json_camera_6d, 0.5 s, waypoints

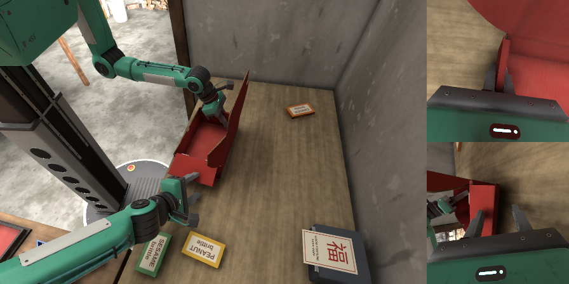R -54 132 645, 49 -20 85, 8 98 19, 54. L 53 -78 844, 50 65 56, -32 75 -58, 10. Base. Camera 633, -3 -63 -78
{"right": {"position": [-0.054, 0.132, 0.645], "rotation": [0.869, 0.027, -0.495, 0.076, 0.979, 0.187], "gripper": 0.054}, "left": {"position": [0.053, -0.078, 0.844], "rotation": [0.803, -0.116, -0.584, -0.316, 0.749, -0.583], "gripper": 0.010}, "base": [0.000, 0.000, 0.000]}

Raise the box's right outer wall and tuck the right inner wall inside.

{"right": {"position": [-0.045, 0.088, 0.648], "rotation": [0.874, 0.019, -0.486, 0.024, 0.996, 0.082], "gripper": 0.054}, "left": {"position": [0.052, -0.072, 0.849], "rotation": [0.798, -0.125, -0.589, -0.314, 0.748, -0.584], "gripper": 0.010}, "base": [0.000, 0.000, 0.000]}
